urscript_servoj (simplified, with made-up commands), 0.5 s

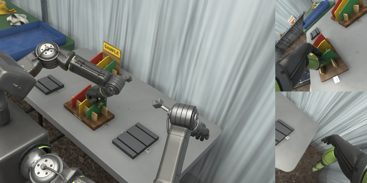R joints 112 81 -71 101 -92 95 -161, 417 -444 243, 0 -1 -100, 100 -1 0, 96, tips 15 -12 123, 21 106 124, 4 106 125, -13 107 122, -28 104 102. L joints 110 -2 -109 75 100 -115 156, 473 38 83, 0 7 -100, -4 -100 -7, 0, tips 15 -39 124, 23 -54 125, 7 -54 125, -10 -43 56, -22 -42 51. Torso joints 243. Base. Camera -253 -701 945, 65 47 -60, 64 -76 11
right: servoj([1.9483, 1.4190, -1.2342, 1.7570, -1.6090, 1.6524, -2.8089])
right: rq_move(0)
right: set_thumb([0.015, -0.012, 0.123])
right: set_index([0.021, 0.106, 0.124])
right: set_middle([0.004, 0.106, 0.125])
right: set_ring([-0.013, 0.107, 0.122])
right: set_little([-0.028, 0.104, 0.102])
left: servoj([1.9269, -0.0355, -1.9061, 1.3048, 1.7404, -2.0112, 2.7261])
left: rq_move(255)
left: set_thumb([0.015, -0.039, 0.124])
left: set_index([0.023, -0.054, 0.125])
left: set_middle([0.007, -0.054, 0.125])
left: set_ring([-0.010, -0.043, 0.056])
left: set_little([-0.022, -0.042, 0.051])
set_torso([0.243])
set_base([0.000, 0.000, 0.0000])

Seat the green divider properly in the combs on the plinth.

right: servoj([1.9498, 1.4170, -1.2336, 1.7542, -1.6089, 1.6543, -2.8099])
left: servoj([1.9431, -0.0626, -1.9431, 1.2338, 1.7845, -2.0052, 2.6490])
left: set_thumb([0.019, -0.066, 0.111])
left: set_index([0.020, -0.041, 0.119])
left: set_middle([0.005, -0.039, 0.117])
left: set_ring([-0.011, -0.043, 0.055])
left: set_little([-0.021, -0.041, 0.051])
set_base([0.000, 0.000, -0.0001])
